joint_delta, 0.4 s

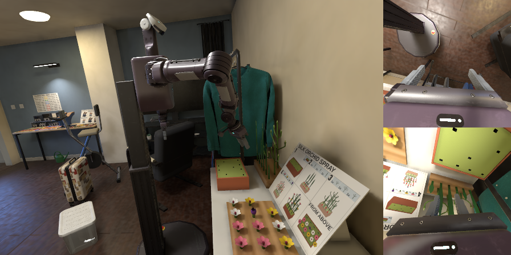R joints 90 46 -124 110 -38 -30 132, 492 -166 241, 43 9 -90, -21 98 0, 36. L joints 50 120 -135 137 -10 -28 74, 46 364 210, 0 0 -100, 0 100 0, 110. Torso joints 925. Base. Camera 101 -1103 614, 11 97 -24, 99 -14 -10

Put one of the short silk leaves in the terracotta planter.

R382492507431659350492500 L499504503502496500501500 T498 B500500500
